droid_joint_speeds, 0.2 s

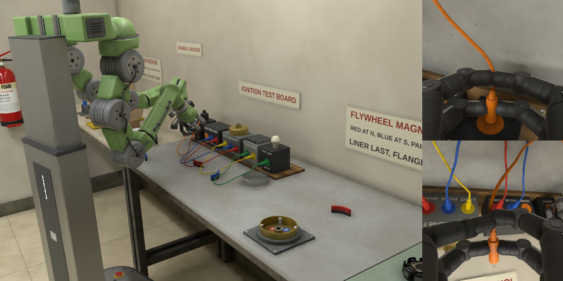R joints -11 -29 37 122 146 108 66, 472 -123 150, 65 12 -75, -5 99 12, 0, tips 14 -3 128, 18 5 133, -18 11 130, -18 -10 130. L joints -2 32 22 43 158 126 40, 613 82 43, -8 -37 -93, 19 91 -38, 0, tips 17 5 128, 18 -4 129, -18 -11 128, -18 10 128. Torso joints 673. Base. Camera -767 -1481 673, 66 68 -30, 71 -71 -5

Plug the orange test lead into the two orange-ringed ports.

[0.00, 0.00, 0.00, 0.00, 0.00, 0.00, 0.00, 1.00, 0.000, 0.000, 0.000, 0.000, 0.000, 0.000, 0.000, 0.000, 0.000, 0.000, 0.000, 0.000, -0.01, 0.15, -0.11, -0.11, 0.06, -0.11, 0.04, 1.00, 0.000, 0.000, 0.000, 0.000, 0.000, 0.000, 0.000, 0.000, 0.000, 0.000, 0.000, 0.000, 0.000, 0.000, 0.000, 0.00]
